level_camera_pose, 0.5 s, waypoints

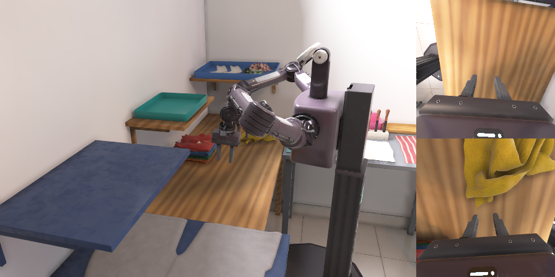R 175 775 1874, 1 100 0, 97 -1 -26, 34. L 49 652 1329, -8 100 3, -95 -8 29, 40. Base. Camera 1624, -1 39 92, 100 3 0
R544694719501600500597499474034 L512663582492600503405492529040 B500500500

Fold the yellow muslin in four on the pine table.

R543699723503600500599497512034
